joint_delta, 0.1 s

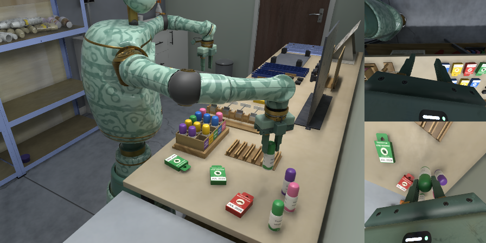R joints 110 63 -113 85 -110 94 -107, 504 -428 167, 2 2 -100, 99 17 2, 31. L joints 109 72 -104 116 125 -106 27, 410 359 190, 0 2 -100, 76 65 2, 50. Torso joints 354. Base. Camera 169 -1192 697, 6 88 -48, 100 -7 -2

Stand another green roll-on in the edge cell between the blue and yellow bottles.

R554503504544486567509495 L500501500500500500500500
